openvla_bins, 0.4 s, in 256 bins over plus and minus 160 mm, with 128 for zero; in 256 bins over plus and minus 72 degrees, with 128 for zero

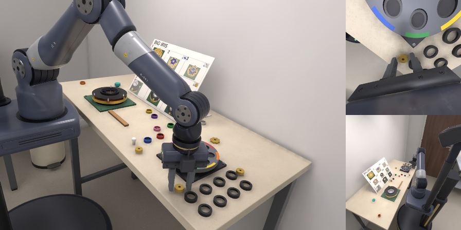R 19 186 660, -10 90 43, 98 1 20, 37. Base. Camera 468, 9 -90 -43

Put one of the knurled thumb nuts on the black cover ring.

127 131 129 128 128 128 0 128 128 128
